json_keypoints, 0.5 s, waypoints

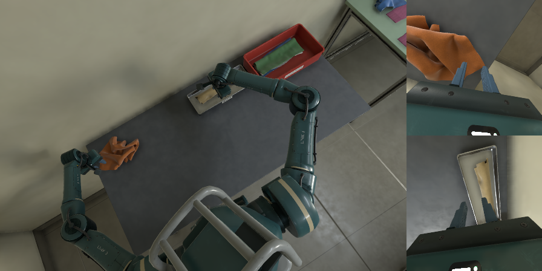R 580 -284 158, 21 0 -98, 98 0 21, 34. L 602 360 44, 3 -6 -100, -22 97 -6, 34. Base. Camera 124 -43 1133, 30 -8 -95, -50 -86 -9
{"right": {"points": [554.6, -284.8, 275.4, 553.1, -284.5, 152.4, 606.0, -284.3, 163.6]}, "left": {"points": [598.8, 367.1, 163.9, 596.2, 386.7, 42.5, 608.2, 334.3, 45.8]}, "base": [0.0, 0.0, 0.000]}

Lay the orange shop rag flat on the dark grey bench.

{"left": {"points": [604.2, 356.2, 162.6, 599.7, 383.0, 42.6, 609.5, 329.4, 42.6]}, "base": [0.0, -0.1, 0.000]}
